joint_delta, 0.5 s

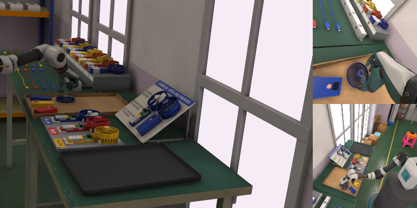R joints 34 -1 66 5 -64 -10, 628 -206 45, 0 -1 -100, 99 17 0, 21, tips 16 22 107, 17 72 108, 6 44 74, -10 40 66, -22 39 60. Torso joints 454. Base. Camera -831 -1784 645, 78 56 -28, 60 -79 9

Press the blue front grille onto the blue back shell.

R496505490510516497501t501500500i500500500m500500499r500500499l500500500 B500500500
